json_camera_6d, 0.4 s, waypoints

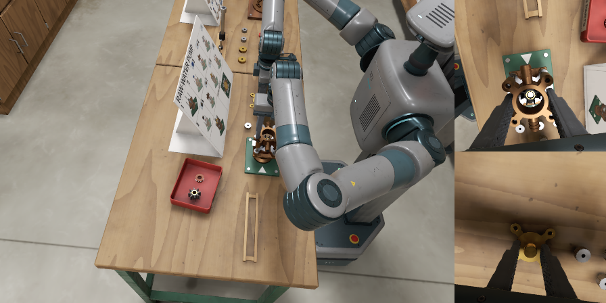R 131 -213 1259, -5 55 83, -8 83 -55, 35. L 132 -51 1026, -6 55 83, -100 -10 -1, 56. Base. Camera 944, 6 -55 -83
{"right": {"position": [0.131, -0.213, 1.259], "rotation": [0.995, 0.100, -0.002, -0.085, 0.828, -0.554], "gripper": 0.035}, "left": {"position": [0.132, -0.051, 1.026], "rotation": [-0.077, 0.828, -0.556, -0.995, -0.098, -0.009], "gripper": 0.056}, "base": [0.000, 0.000, 0.000]}

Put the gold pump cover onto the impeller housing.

{"right": {"position": [0.131, -0.213, 1.260], "rotation": [0.996, 0.092, 0.003, -0.076, 0.829, -0.554], "gripper": 0.000}, "left": {"position": [0.130, -0.034, 1.050], "rotation": [-0.076, 0.828, -0.555, -0.995, -0.098, -0.010], "gripper": 0.046}, "base": [0.000, 0.000, 0.000]}
